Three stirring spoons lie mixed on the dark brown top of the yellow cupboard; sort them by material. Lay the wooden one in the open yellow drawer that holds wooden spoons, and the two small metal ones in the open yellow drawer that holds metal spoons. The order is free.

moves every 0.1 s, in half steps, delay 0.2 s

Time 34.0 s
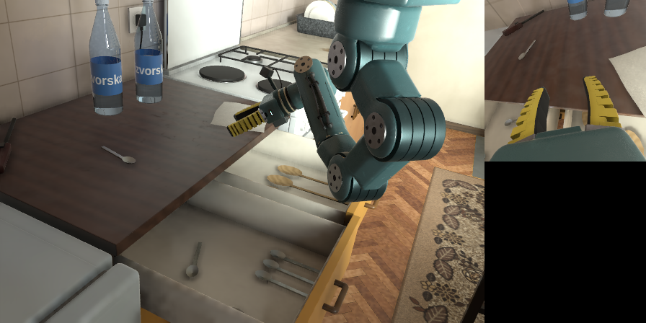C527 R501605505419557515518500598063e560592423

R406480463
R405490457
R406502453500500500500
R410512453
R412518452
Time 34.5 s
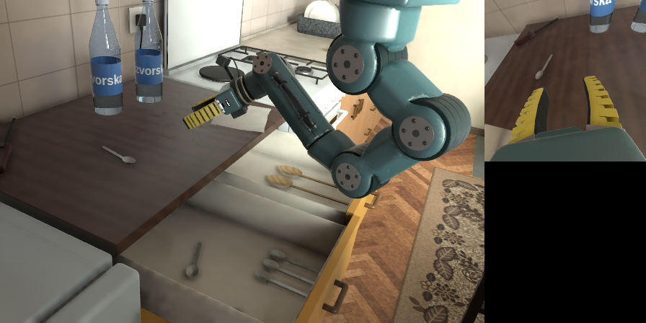C527 R475599494419557513515500599063e564591428

R416524452
R423528457502502500500
R439528469
R457524480
R474522490
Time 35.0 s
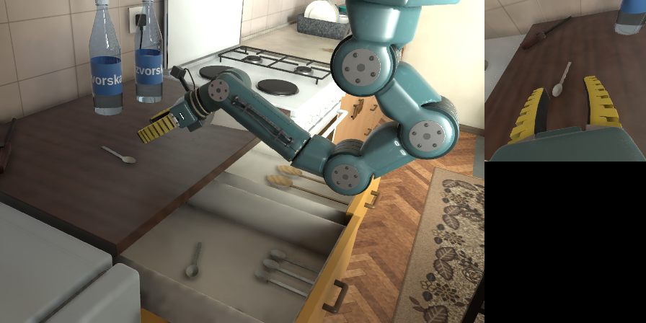C527 R452605482419557513516500599063e560593434

R487518496
R496510499
Re481552507
Re483550507
Re479558507
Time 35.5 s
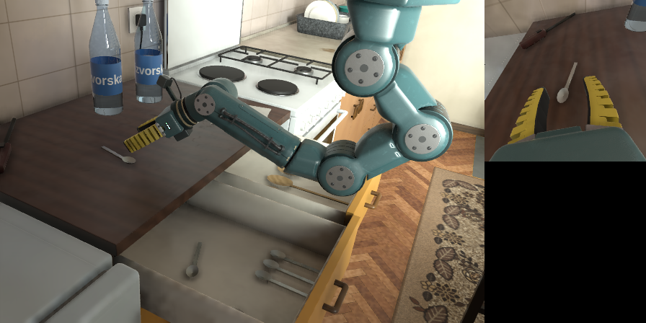C527 R447609479419557514516499599063e557594436

Re481550507
hold
hold
R486522502
R474542504498498500500
R476546503
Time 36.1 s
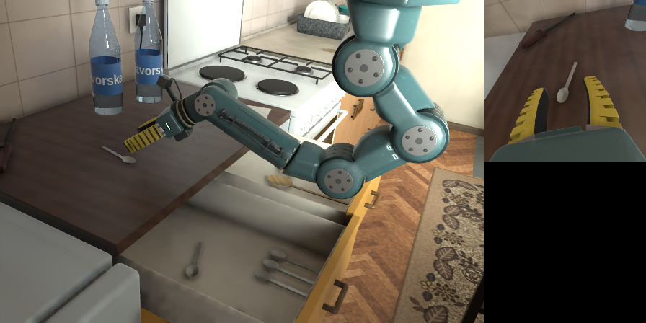C527 R446610480419557514516499599063e557596436

R488538502
R498530498
R500520500
R500512500
hold
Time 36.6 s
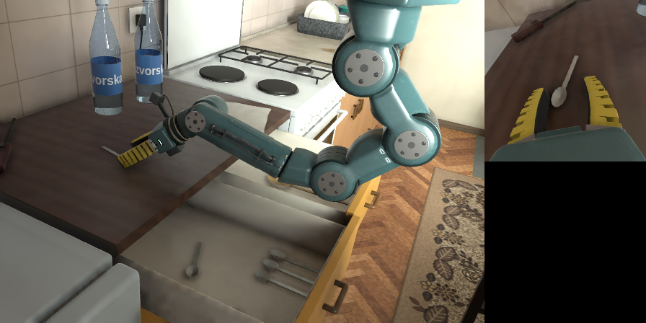C527 R442620480419557512515500599063e554598437

R500506500500500498497
R500506500500500498490
hold
R500508500500500500490
R500508498500500500490
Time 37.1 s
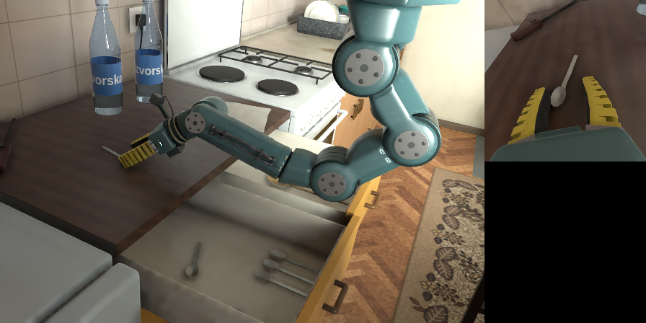C527 R442620480419557513515500599057e554599437

R500508500500500498490
R500508500500500498490
R500508500500500498472
hold
hold
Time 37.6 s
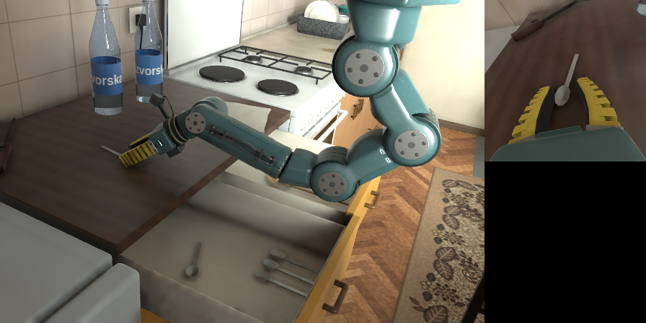C527 R442620480419557512515500599040e554599437

hold
R502504500
R504486499
R506464497
R509442495
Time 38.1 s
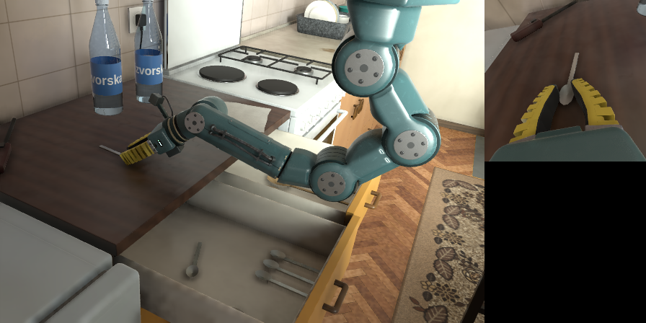C527 R442620480419558512515500599023e554599437

R515438492
R511460494
hold
hold
hold
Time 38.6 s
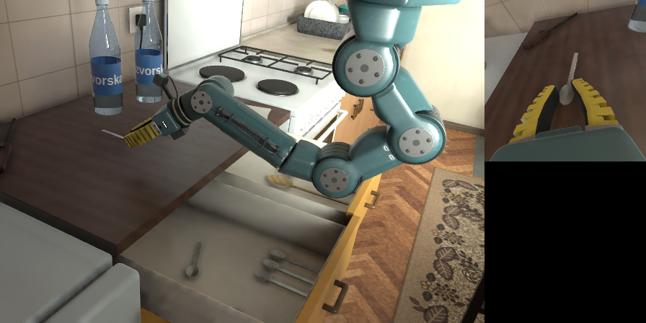C527 R445608479419558512515500599023e554596436

R529496476500490502500
R559490447500478502500
R575492432498472500500
R573492431498468500500
R575494430498466502500
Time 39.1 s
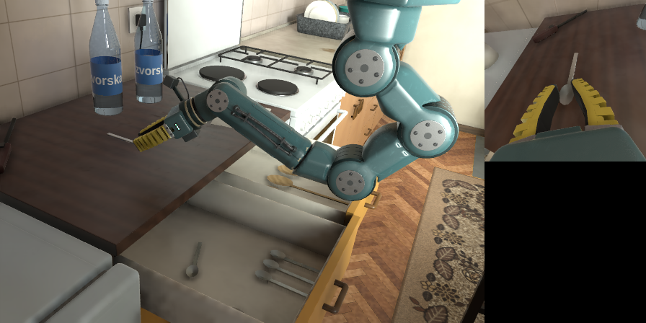C527 R453607471418557504505500600023e562596434

R579496430498464502500
R577500432498462502500
R573504435498462502500
R570510439498462502500
R567516444497462505500
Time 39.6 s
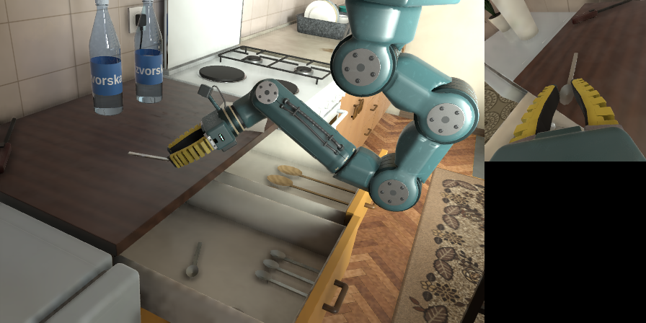C527 R474606453419555478474500596023e580594426

R558524453497462505500
R551532462495464505500
R544542469495464507500
R541552474495462507500
R538564472496462503500
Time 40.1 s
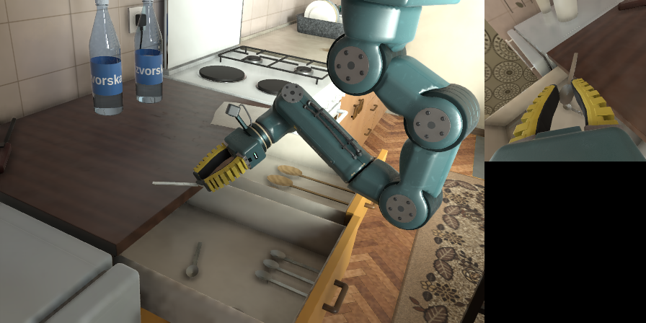C527 R491612440429550451444500583023e583596414

R536574466498464500500
R530582457500470498500
R525586452505474495500
R519590451509478493500
R513588454511484492500
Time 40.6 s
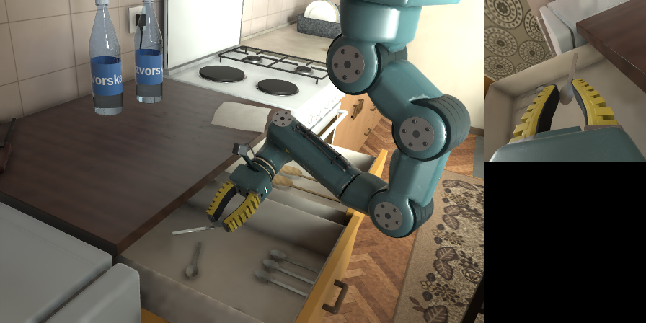C527 R500632430447548430420500560023e580600413

R510584460509488495500
R509576468508492497500
R505558481506496497500
R503540492504498497500
R501528496502498500500
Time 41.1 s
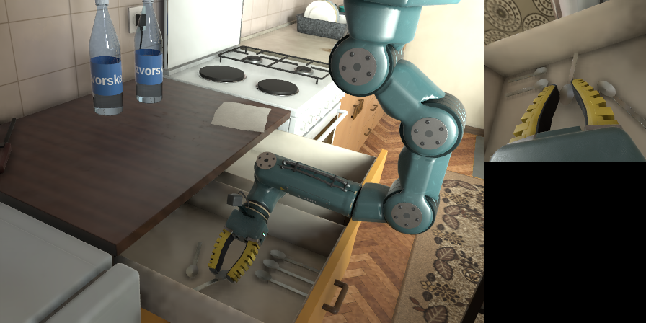C527 R503654419460556428413501549023e587602419

R500518498502500500530
R500508500
hold
hold
hold
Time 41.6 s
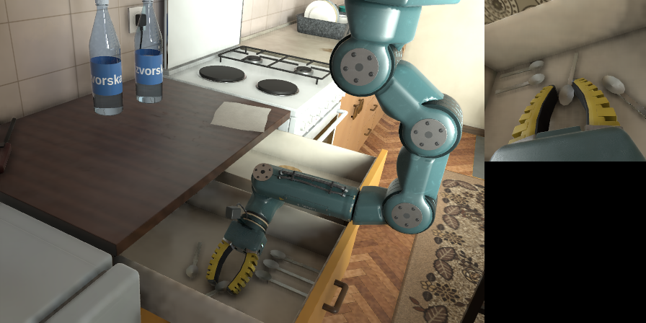C527 R503659418460557428412500548036e587603421

hold
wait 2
R504472499e505498495
R504438501
R502414502
R503406504498500502500
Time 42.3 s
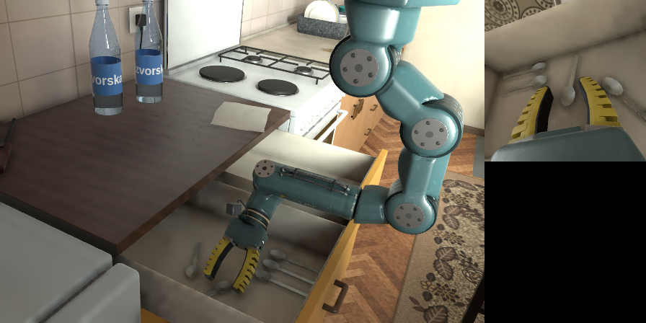C527 R503655418461558428412500548051e588603421

R507404505496502503500
R507402507496504501500
R505402509
R504404512500500500540
R504412512500498500540
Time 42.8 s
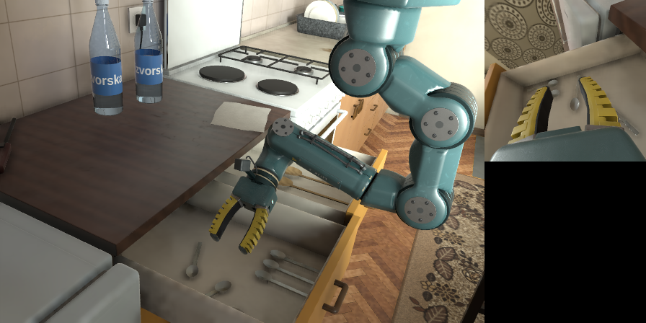C527 R505629420458557429414500550051e591597417

R504426512500494498540
R501458508
R499486504
R500498500500498500500
Re486546504
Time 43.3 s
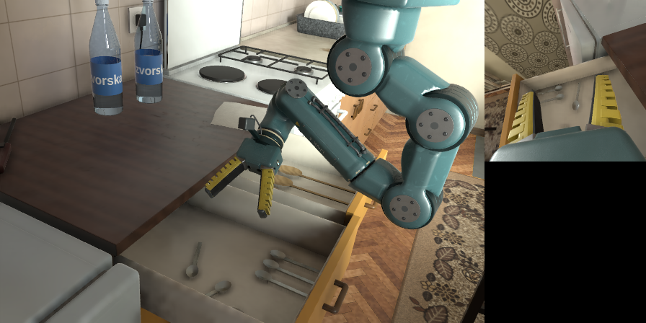C527 R506612423461558428413500548092e585597416

hold
Re488546502
hold
hold
hold
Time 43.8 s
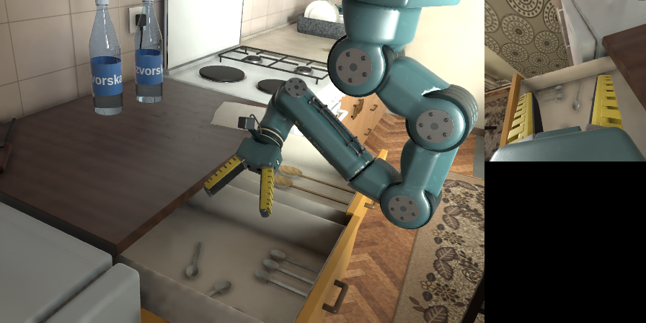C527 R506611423461558428412500548092e585597416

hold
hold
hold
hold
hold
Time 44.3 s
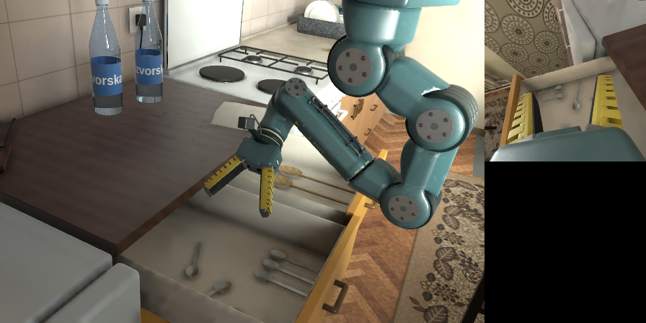C527 R506611423461558428412500548092e585597416

done
